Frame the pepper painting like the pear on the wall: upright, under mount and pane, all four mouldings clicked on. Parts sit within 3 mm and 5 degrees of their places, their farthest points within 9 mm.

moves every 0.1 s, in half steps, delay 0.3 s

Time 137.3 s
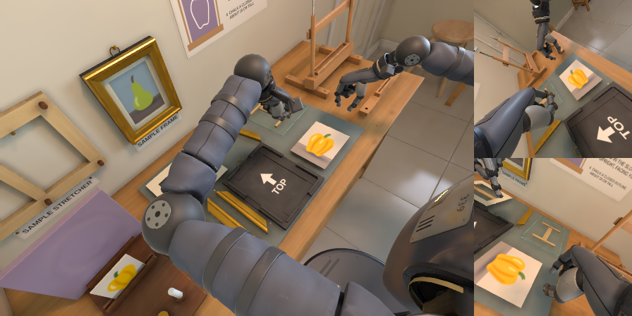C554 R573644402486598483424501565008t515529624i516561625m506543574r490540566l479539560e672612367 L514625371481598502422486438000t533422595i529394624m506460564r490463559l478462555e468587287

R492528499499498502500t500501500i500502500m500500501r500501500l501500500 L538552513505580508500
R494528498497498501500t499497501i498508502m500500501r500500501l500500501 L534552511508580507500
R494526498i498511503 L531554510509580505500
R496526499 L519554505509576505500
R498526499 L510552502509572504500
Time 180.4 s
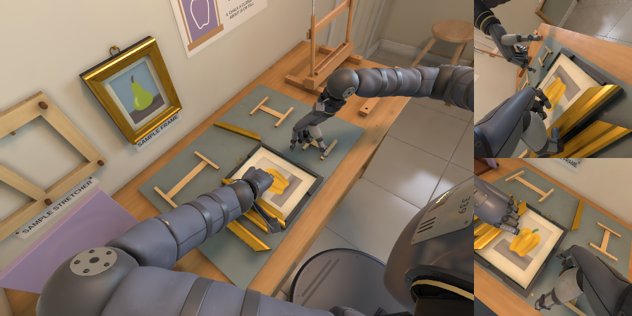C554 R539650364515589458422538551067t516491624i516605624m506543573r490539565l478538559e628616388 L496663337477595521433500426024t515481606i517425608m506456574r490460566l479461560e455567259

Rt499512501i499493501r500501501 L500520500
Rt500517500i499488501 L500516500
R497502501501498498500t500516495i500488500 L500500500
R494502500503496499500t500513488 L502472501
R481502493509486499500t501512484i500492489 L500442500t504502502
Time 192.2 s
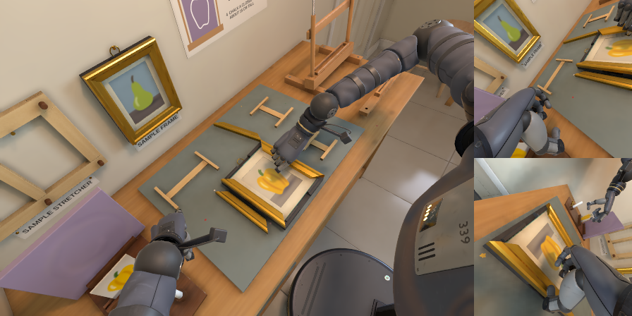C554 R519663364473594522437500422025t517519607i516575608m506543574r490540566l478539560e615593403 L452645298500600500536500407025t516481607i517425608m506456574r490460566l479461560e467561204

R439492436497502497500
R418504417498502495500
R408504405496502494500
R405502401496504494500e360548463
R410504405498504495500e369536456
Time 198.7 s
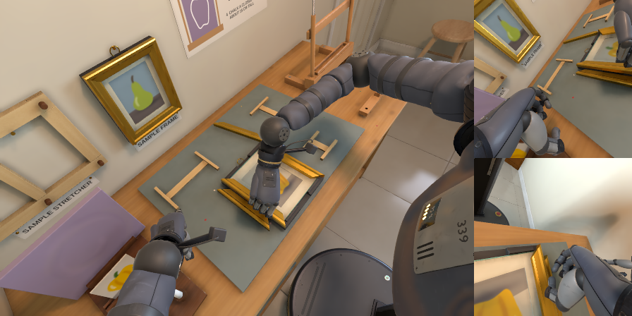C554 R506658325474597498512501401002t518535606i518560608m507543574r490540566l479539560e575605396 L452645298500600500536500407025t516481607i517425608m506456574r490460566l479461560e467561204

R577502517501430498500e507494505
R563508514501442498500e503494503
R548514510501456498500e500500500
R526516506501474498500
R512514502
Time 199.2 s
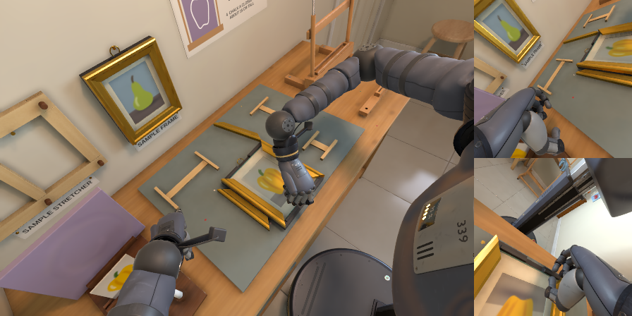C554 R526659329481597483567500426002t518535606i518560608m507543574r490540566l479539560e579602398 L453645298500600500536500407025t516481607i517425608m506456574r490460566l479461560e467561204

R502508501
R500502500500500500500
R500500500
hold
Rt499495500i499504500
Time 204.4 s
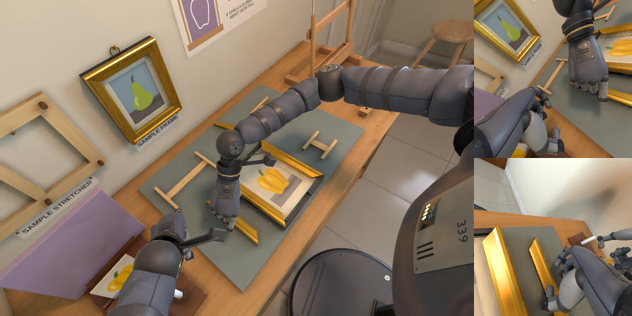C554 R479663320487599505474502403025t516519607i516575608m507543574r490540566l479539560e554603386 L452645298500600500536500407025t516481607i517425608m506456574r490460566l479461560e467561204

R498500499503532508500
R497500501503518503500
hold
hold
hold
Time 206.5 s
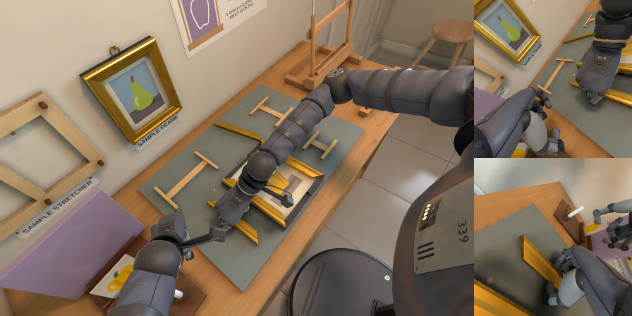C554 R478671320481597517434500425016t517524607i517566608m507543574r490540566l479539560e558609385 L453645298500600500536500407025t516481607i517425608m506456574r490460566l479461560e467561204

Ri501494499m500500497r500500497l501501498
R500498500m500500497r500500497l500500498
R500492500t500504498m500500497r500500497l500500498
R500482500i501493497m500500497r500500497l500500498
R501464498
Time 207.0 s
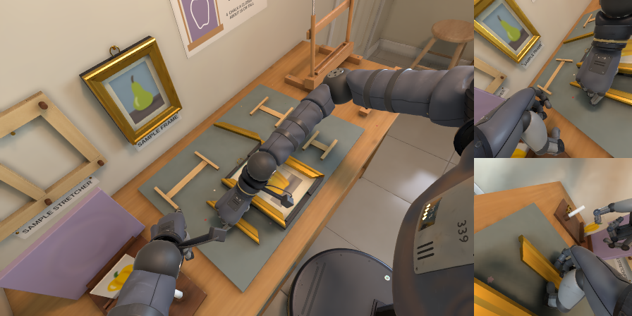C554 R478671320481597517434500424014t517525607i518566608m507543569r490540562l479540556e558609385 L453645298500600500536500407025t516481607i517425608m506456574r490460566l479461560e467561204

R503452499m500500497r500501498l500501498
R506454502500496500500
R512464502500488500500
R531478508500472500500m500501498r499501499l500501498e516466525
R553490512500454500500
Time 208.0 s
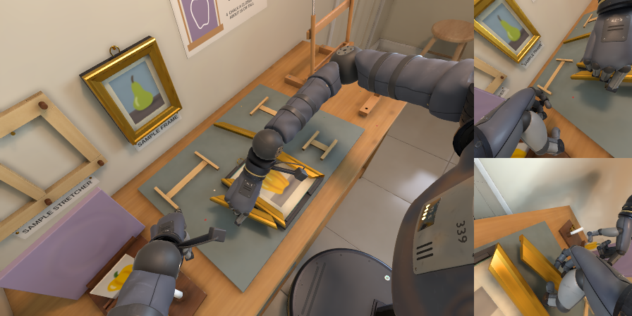C554 R491659322476597509468501405015t518525607i518566608m507544563r490541557l478542551e566597395 L452645298500600500536500407025t516481607i517425608m506456574r490460566l479461560e467561204

R583500519498426499500
R581498518498426499500
R581500518501428498500e511496504
R573502517501434498500e505492504
R563506516501444498500e503492503
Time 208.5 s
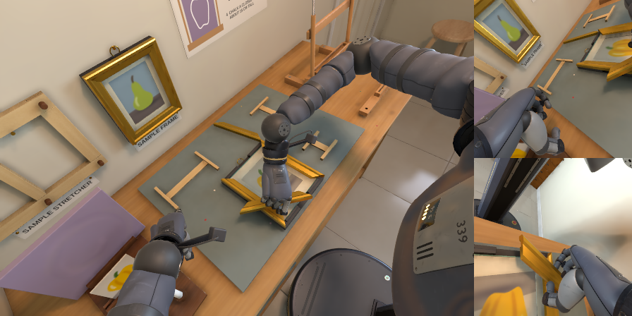C554 R513658327475596491534500406015t518525607i518566608m507545563r490542556l478542551e575597399 L452645298500600500536500407025t516481607i517425608m506456574r490460566l479461560e467561204

R543514510501462498500
R524518505501478498500
R510516502501490498500
hold
hold
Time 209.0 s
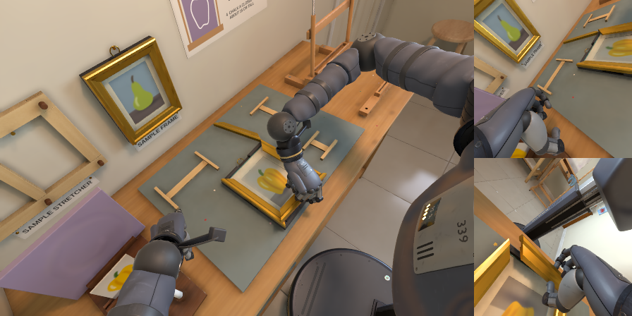C554 R529660330482597481574500432015t518525607i518566608m507545563r490542556l478542551e576596400 L453645298500600500536500407025t516481607i517425608m506456574r490460566l479461560e467561204

hold
R500504500
R500510500503500499500
R499516502503498497500
R497518501
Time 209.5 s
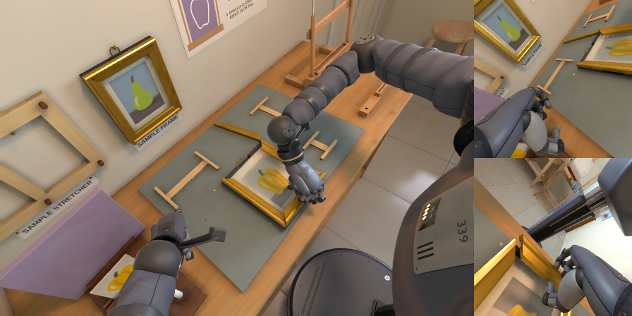C554 R530662330483597481576500434015t518525607i518566608m507545563r490542556l478542551e576597399 L453645298500600500536500407025t516481607i517425608m506456574r490460566l479461560e467561204

R497514501
R497510501
R499510502
R499512502
R499512502
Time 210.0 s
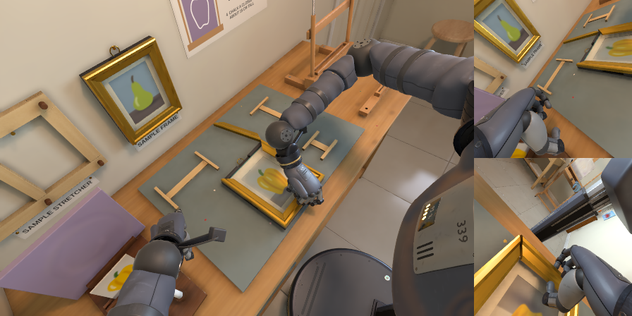C554 R529666330485597482576500435015t517525607i518566608m507545563r490542556l478542551e574599398 L452645298500600500536500407025t516481607i517425608m506456574r490460566l479461560e467561204

R500514500t500502499i501494498r500501500
R500512500t500501500i500497500
R500506500t500499500i500500501r500499500
R500496500t500497500i500502500r500499500
R500488500t500496501i500503500
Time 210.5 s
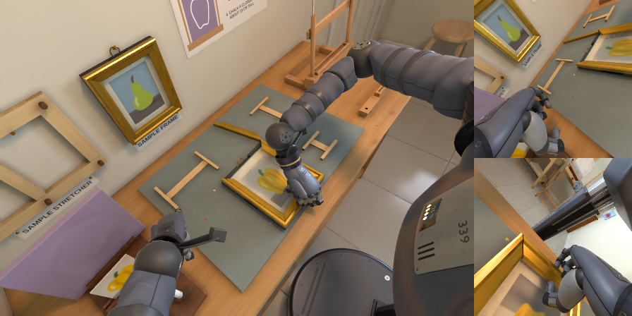C554 R529667330485597482576500435015t517526606i517567608m507545563r490543556l478542551e574599398 L453645298500600500536500407025t516481607i517425608m506456574r490460566l479461560e467561204

R500478500t499495501i499504500
R499472502t499496500i499507500m500499505r500500503l500499504
R493478506i499505499m500500506r500499504l500499503
R487486512m500500506r500499507l501498506
R483494515m500500506l500499503
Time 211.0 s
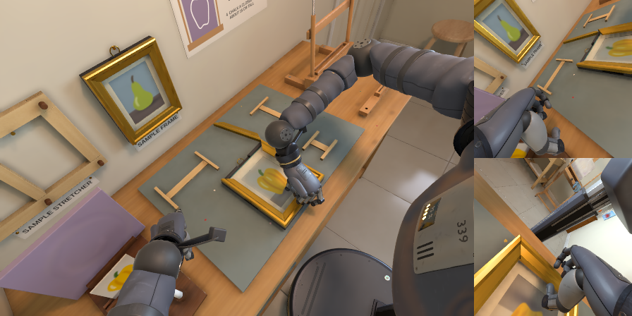C554 R529663331485597482576500435023t517520607i517572608m507545564r490542557l478541552e575598399 L453645298500600500536500407025t516481607i517425608m506456574r490460566l479461560e467561204

R484500513r500500504l500500503
R491508507m500499504l500500502
R499514502r500500502
R502518501
R500520500i500500501l501500501e494502498
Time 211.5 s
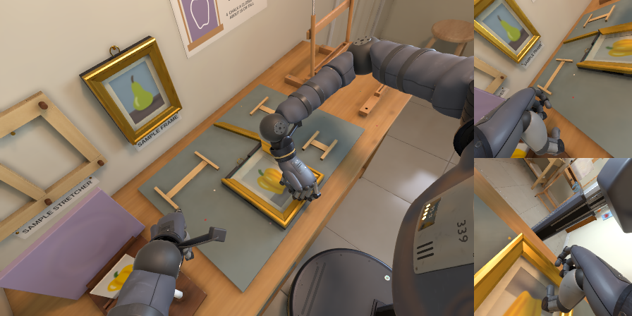C554 R526662334485597482576500435025t516519606i516575607m507544573r490541564l478540557e574597398 L452645298500600500536500407025t516481607i517425608m506456574r490460566l479461560e467561204

R499520502
R499518504
R499518504502500501500i499502505
hold
Ri499503506
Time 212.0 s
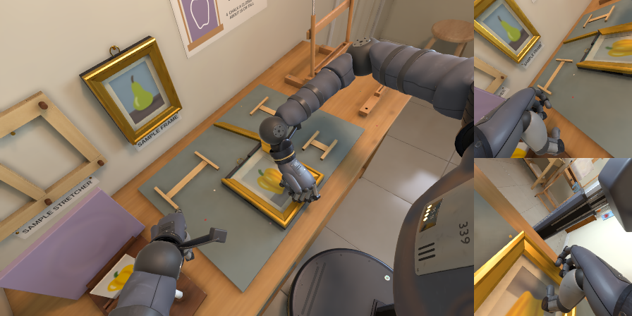C554 R526664333486597481576499435024t516519606i517573604m507543574r490541566l479540559e573597398 L453645298500600500536500407025t516481607i517425608m506456574r490460566l479461560e467561204

Ri499503507
R499512504i498504507
R499498504i498504507
R498480506i498505507
R495466507501504503500
R490458515502510501500i500500499
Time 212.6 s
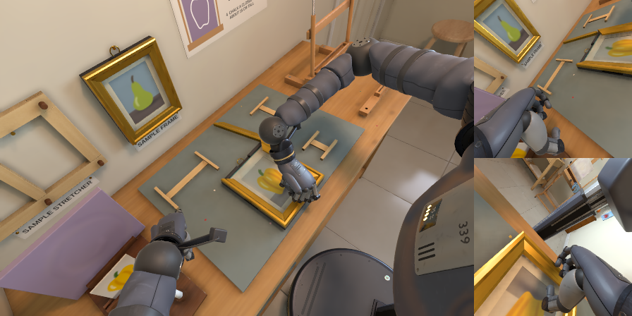C554 R526663333486597481576499435024t516519606i517573607m507543574r490541566l479540559e573597398 L453645298500600500536500407025t516481607i517425608m506456574r490460566l479461560e467561204

R473472543500524500500i501497496
R457492573499540502500i501497496
R442502600499552502500e534486513
R433504612500560500500i500500499
R429502616499562502500
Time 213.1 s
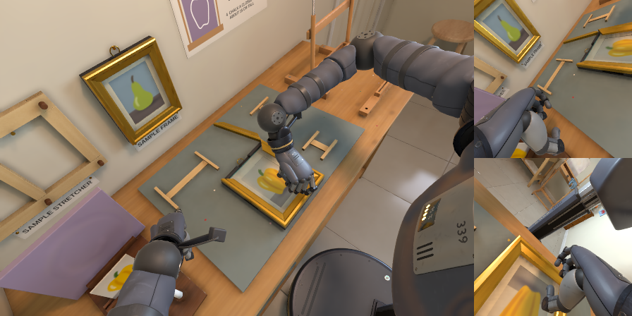C554 R521656340483597484567499426025t516519606i516575609m507543574r490541566l479540559e578594401 L453645298500600500536500407025t516481607i517425608m506456574r490460566l479461560e467561204

R430502615501562503500
R429502616501564503500e502496501
R428504616501564503500e490494498
R426504615502564501500
R427504611502562501500
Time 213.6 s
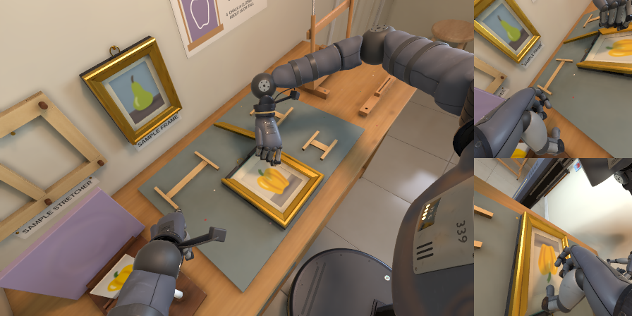C554 R503657371476597495518499402025t516519606i516575608m507543574r490541566l479540559e582592402 L453645298500600500536500407025t516481607i517425608m506456574r490460566l479461560e467561204

R435506603501556503500
R444512590503548503500
R460522560504534501500
R478528530502518501500
R490522509502508501500
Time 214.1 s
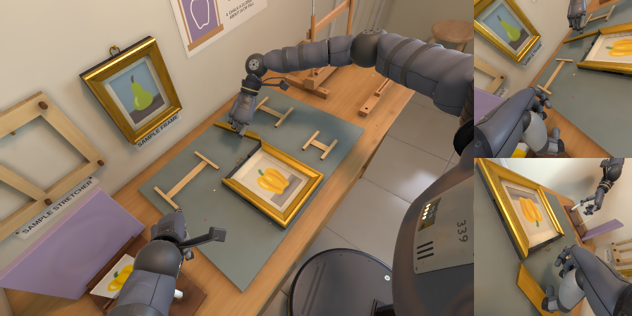C554 R485658402477597509463499407025t516519606i516575608m507543574r490541566l479540559e574594399 L452645298500600500536500407025t516481607i517425608m506456574r490460566l479461560e467561204

hold
hold
hold
hold
hold
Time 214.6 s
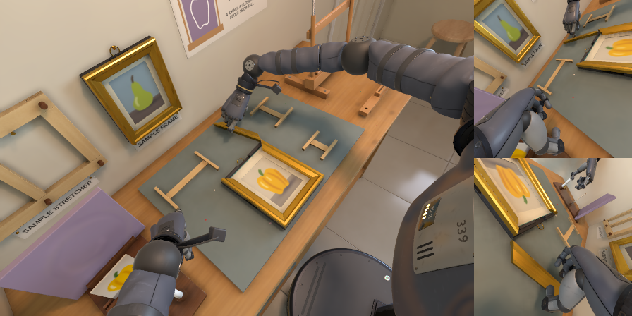C554 R481663408478597513451500413025t516519606i516575608m507543574r490541566l479540559e571596398 L452645298500600500536500407025t516481607i517425608m506456574r490460566l479461560e467561204

R500502500
R500506500
R501516498e494502498
R500526500e493504495
R500532500
R500532500
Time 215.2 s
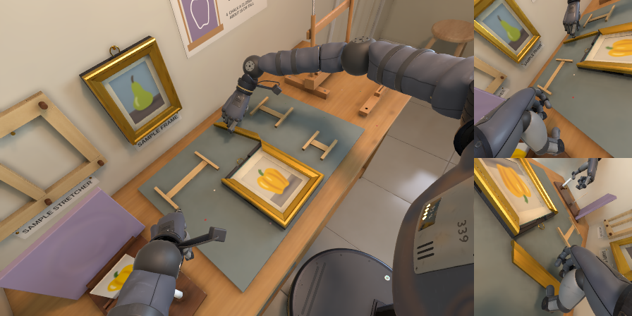C554 R481664408478597513451500413025t516519606i516575608m507543574r490541566l479540559e571596397 L453645298500600500536500407025t516481607i517425608m506456574r490460566l479461560e467561204

R502522501
R500508500t501503500i501496500
R500502500t501511500i501488500
Ri501488500
Ri501489500
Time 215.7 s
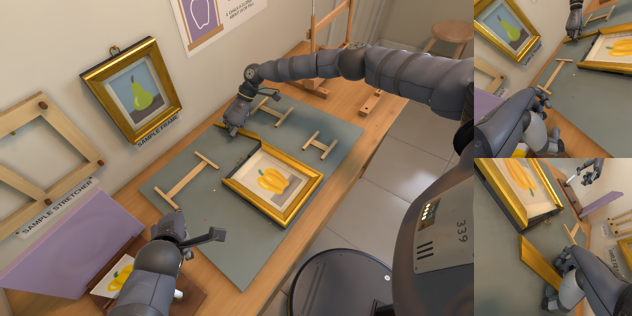C554 R481671408478597513451500413024t516520606i516574608m507543574r490541566l479540559e569599396 L452645298500600500536500407025t516481607i517425608m506456574r490460566l479461560e467561204

Rt499497500i500499499
Rt500499498i501497497m500500499r500500499l500500499
Rt500503497i501495496m500500497r500500497l500500497
hold
Rt501506498i501494498m500500497r500500497
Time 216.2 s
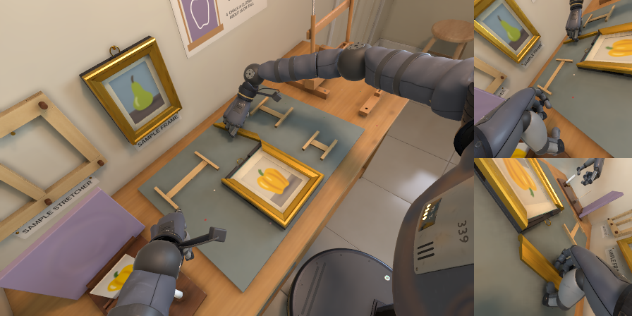C554 R481671408478597513451501413016t516524607i517566608m507543574r490541566l479540559e569599396 L452645298500600500536500407025t516481607i517425608m506456574r490460566l479461560e467561204

Rm500500497r500500497l501501498
R500498500m500500497l501501498
R500492500m500500497r500500497l500501498
R500482500
R500464500m500500497r500501497l500500498
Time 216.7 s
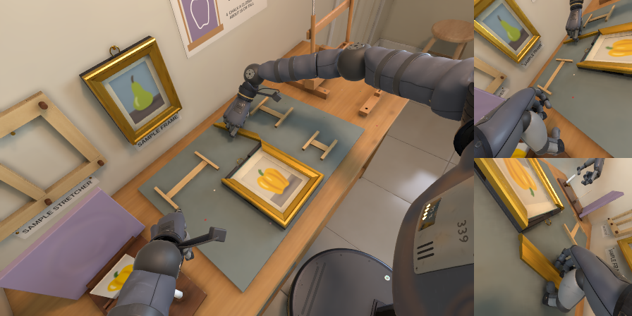C554 R481671408478597513451501413014t517526606i517566608m507544569r490540561l479540555e569599396 L452645298500600500536500407025t516481607i517425608m506456574r490460566l479461560e467561204

R501450498
R501452496500504500500t499504498m500500497r500501498l500501498
R502464490500512500500
R503478480500528500500m500501498r499501499l500501499
R507492466500544500500e545474522
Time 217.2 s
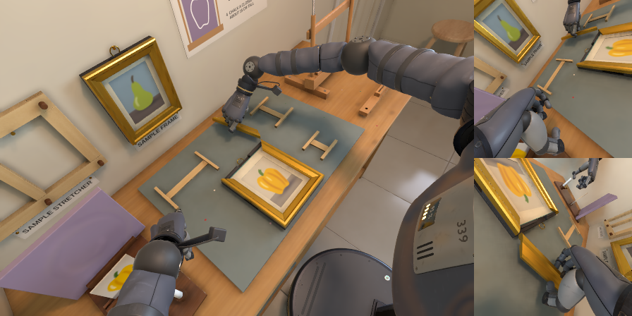C554 R481661408478597513450501413014t518526607i517566608m507544565r491541557l479541552e572595398 L452645298500600500536500407025t516481607i517425608m506456574r490460566l479461560e467561204

R507498460500550500500e542466518
R508498458500550500500e527458515
R505498459498550499500e513456509
R506500462498546499500e502464505
R505500465500544500500e506486502
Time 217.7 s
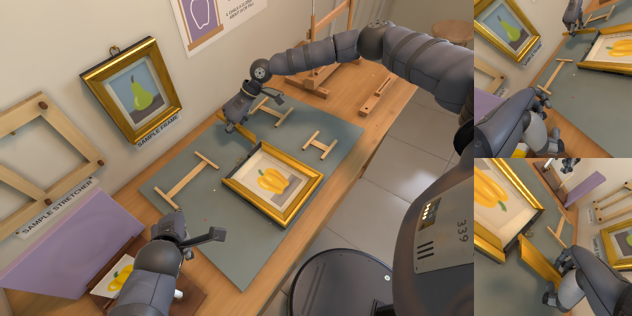C554 R482659400485596521422501437015t518526607i517566608m507545563r490542557l478542551e582587403 L453645298500600500536500407025t516481607i517425608m506456574r490460566l479461560e467561204

R507500466499544502500e506510500
R506500462499550502500e503534497
R506500455500560500500e490544492
R503498452500566500500e475544486
R504496450502570501500e458536482
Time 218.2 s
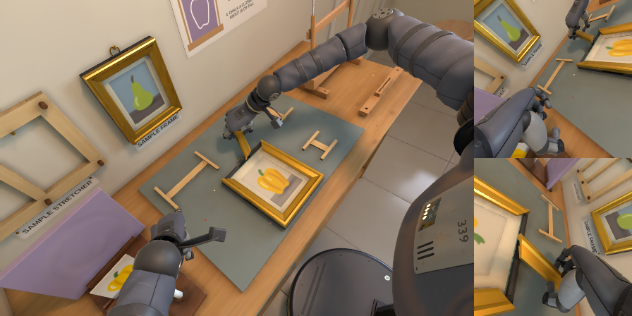C554 R485659390494597525403501475015t518526607i517566608m507545563r490542557l478542551e583586404 L453645298500600500536500407025t516481607i517425608m506456574r490460566l479461560e467561204

R506498446502574501500e439532474
R507498447502574501500e431528469
R506502451500566500500e432526465
R507508460501556498500
R504512472501540498500
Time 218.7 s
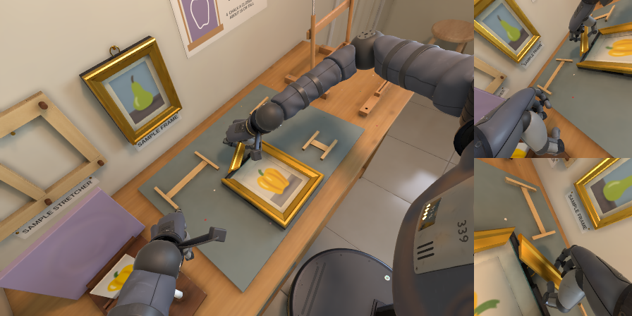C554 R487658376510597524408500539015t518526607i517566608m507545563r490542557l478542551e572595398 L452645298500600500536500407025t516481607i517425608m506456574r490460566l479461560e467561204

R502516484500520500500
R502514494500508500500
hold
R500502500
hold
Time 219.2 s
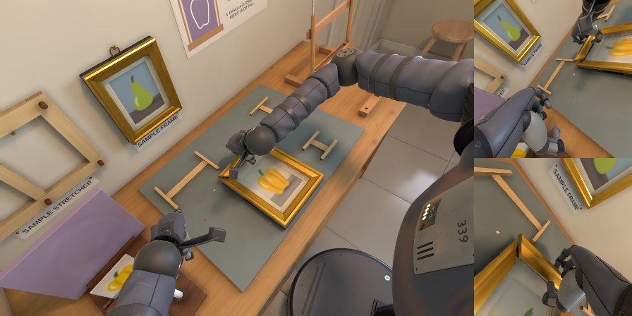C554 R488661369517597520424500565015t518526607i517566608m507545563r490542557l478542551e562601392 L452645298500600500536500407025t516481607i517425608m506456574r490460566l479461560e467561204

R500500500
R502502501
R502506501
R504512501497500501500
R504516501497500503500
R506516502497500503500
R504512500
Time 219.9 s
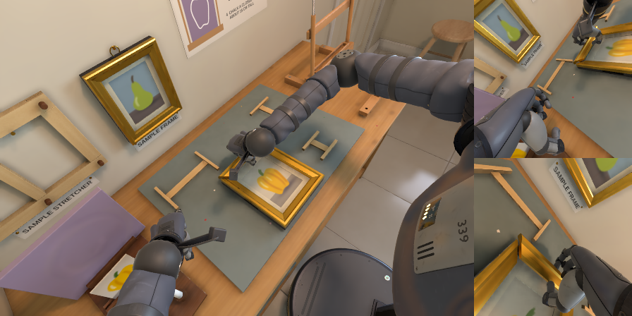C554 R488663369517597519424500565015t518526607i517566608m507545563r490542557l478542551e563601392 L453645298500600500536500407025t516481607i517425608m506456574r490460566l479461560e467561204

R503510499
R501512498
R500514500
R500512500
Rt500502499i501496499
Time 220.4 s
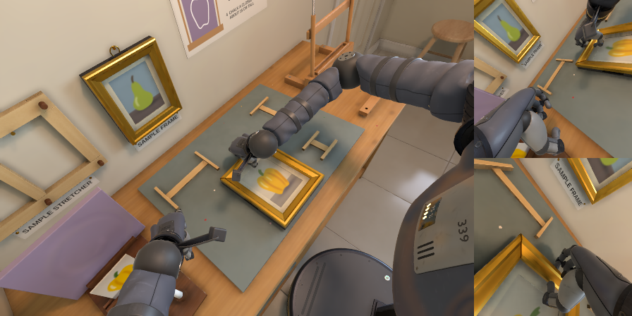C554 R489666369516597518424500565015t517526607i517567608m507545563r490542557l478542551e564603392 L453645298500600500536500407025t516481607i517425608m506456574r490460566l479461560e467561204

Rt500500501i500499500
R501504503t500498500i500501500
R501496503t500497500i500503500
R502484501t500495500i500504500
R500472500t499493500i499507499m500499503r500500502l500499501
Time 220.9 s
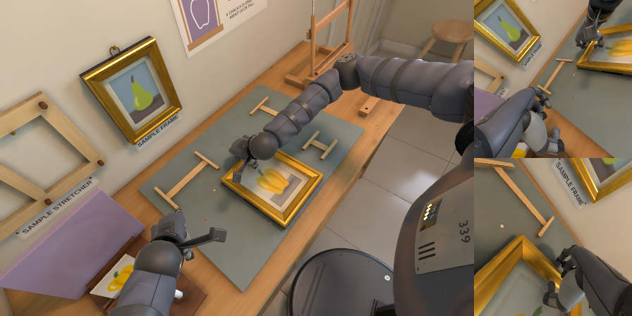C554 R489667369515597518424500565015t517526606i517567608m507545563r490542557l478542551e564604392 L453645298500600500536500407025t516481607i517425608m506456574r490460566l479461560e467561204

R504474495t499496500m500500506r500500504l500500503e498484506
R509482488t500498500i499503500m500498507r500499503l501498505
R512490485m500500506r500498506l500499503
R515496484m500500505l501497504
R511504487r500499505
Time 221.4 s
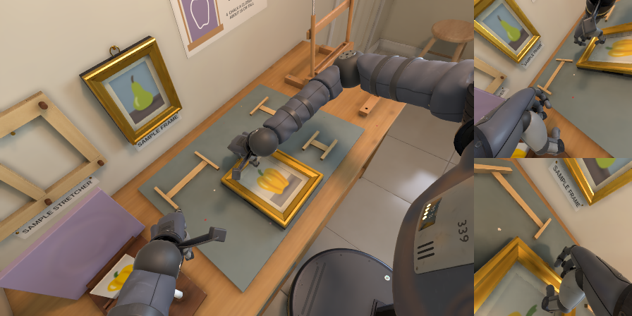C554 R490663368515597518424500565025t516519606i516575607m507544567r490542559l478541553e564601393 L453645298500600500536500407025t516481607i517425608m506456574r490460566l479461560e467561204

R507510494m500500502r500500502l501499503
R501516498r500500502
R500520500
R501520498
R501520498
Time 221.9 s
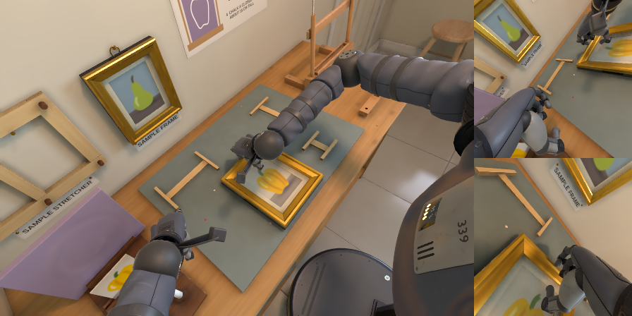C554 R492663366515597518424500565025t517519606i516575608m507543573r490540565l479538559e565602393 L453645298500600500536500407025t516481607i517425608m506456574r490460566l479461560e467561204

R501520496
Ri499503503
Ri499503504
hold
R501518496i499504505
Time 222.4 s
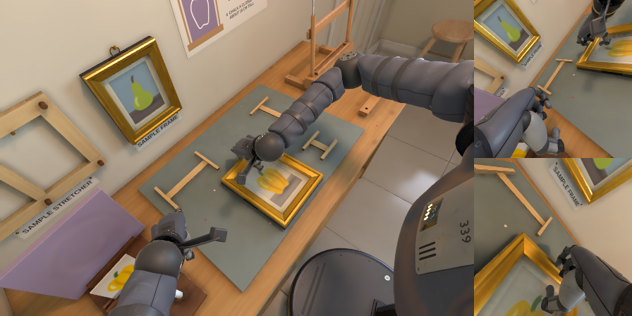C554 R492664366514597518425498566025t516519606i517573605m507543574r490540566l479539559e565603393 L453645298500600500536500407025t516481607i517425608m506456574r490460566l479461560e467561204

R501516496
R501510496i499504506
R501494496i499505505
R501468498i499505505
R497440501499498497500e496464511
R498416499i500498498
R488416493t498492508i499508508
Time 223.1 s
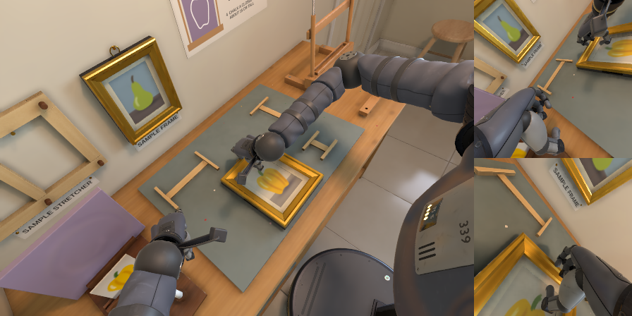C554 R492662365515597518424500565026t516519606i516576610m507543574r490540566l479539559e565602393 L453645298500600500536500407025t516481607i517425608m506456574r490460566l479461560e467561204

R465432486t499487515i499515514
R433456479t499483516i500514513
R402478466t502489510i501507506
R387492461t500495504e410490433
R391498460t501498501e418490430
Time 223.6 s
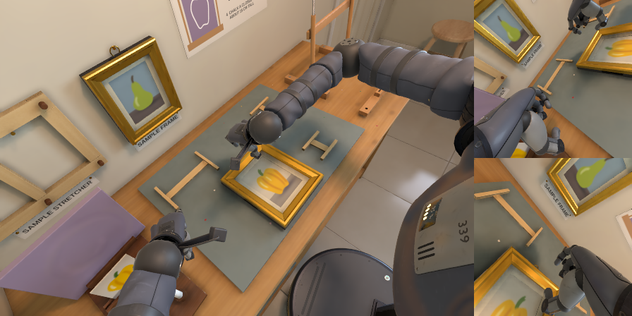C554 R487643364515597518424500565043t515509618i514590623m507543574r490540566l479539559e557593392 L453645298500600500536500407025t516481607i517425608m506456574r490460566l479461560e467561204

R413500469t500499500e438494440
R448502480t499499500
R475502493
R492500499
hold
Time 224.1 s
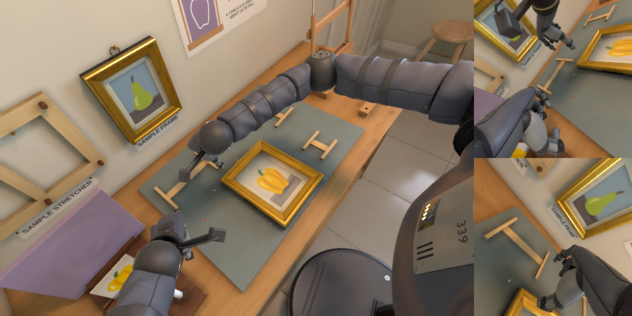C554 R461641355516597517424501565053t516500624i515594626m507543574r490540566l479539559e539592376 L452645298500600500536500407025t516481607i517425608m506456574r490460566l479461560e467561204

hold
hold
hold
hold
hold
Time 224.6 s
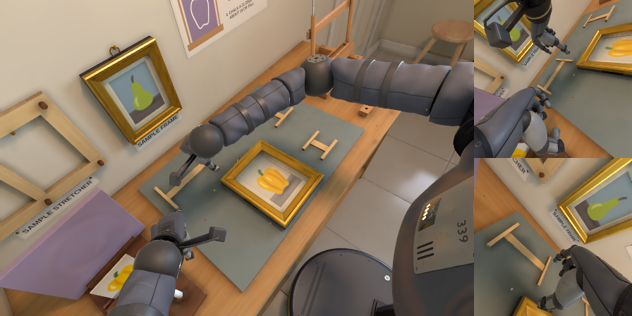C554 R459641354515597518424500565053t515500625i515594626m507543574r490540566l479539559e538592375 L452645298500600500536500407025t516481607i517425608m506456574r490460566l479461560e467561204

hold
hold
hold
hold
hold
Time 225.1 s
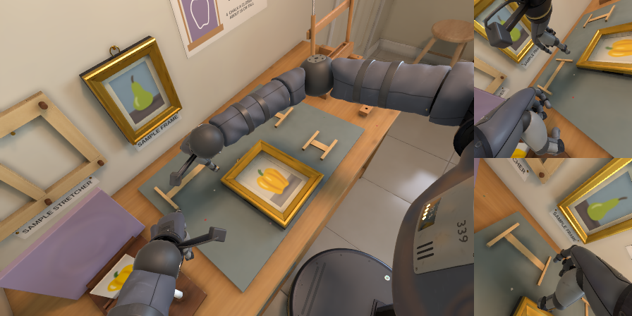C554 R459641354515597518424500565053t515500625i515594626m507543574r490540566l479539559e538592375 L452645298500600500536500407025t516481607i517425608m506456574r490460566l479461560e467561204

done
